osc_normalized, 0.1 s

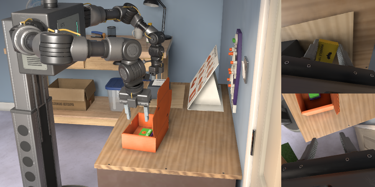R 543 -303 214, 0 26 -97, 100 -2 -1, 60. L 406 564 37, 0 0 -100, 30 95 0, 49. Base. Camera 902 -1486 785, -26 90 -36, 96 27 -2

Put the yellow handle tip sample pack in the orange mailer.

[0.000, 0.000, 0.000, 0.000, 0.000, 0.000, -0.10, 0.002, 0.016, 0.148, 0.000, 0.000, 0.000, 0.18, 0.000, 0.000, 0.000]
